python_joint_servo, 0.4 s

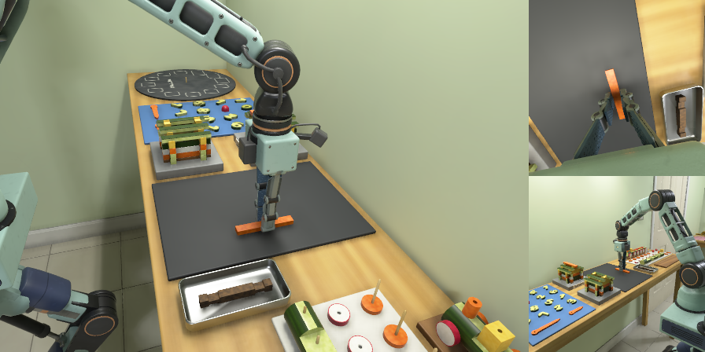R joints 12 31 -5 89 2 60 -18, 543 -150 35, -1 -1 -100, 1 -100 1, 17. Torso joints 255. Base. Camera 342 -629 448, 32 79 -53, 94 -35 5
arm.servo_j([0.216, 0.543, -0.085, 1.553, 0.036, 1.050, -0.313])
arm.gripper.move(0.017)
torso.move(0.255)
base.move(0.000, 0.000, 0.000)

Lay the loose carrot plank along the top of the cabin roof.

arm.servo_j([0.156, 0.461, -0.079, 1.603, 0.025, 1.081, -0.245])
arm.gripper.move(0.013)
